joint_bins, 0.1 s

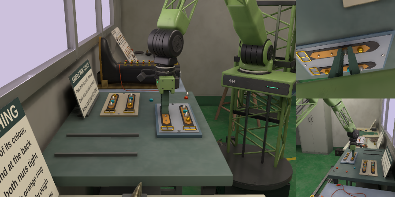R joints 1 42 104 0 34 45, 853 -17 816, 0 0 -100, -72 -69 0, 14. Torso joints 554. Base. Camera 1649 549 1181, -74 -60 -30, -62 78 0

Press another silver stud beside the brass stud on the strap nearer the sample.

128 127 128 128 129 128 0 128 128 128 128
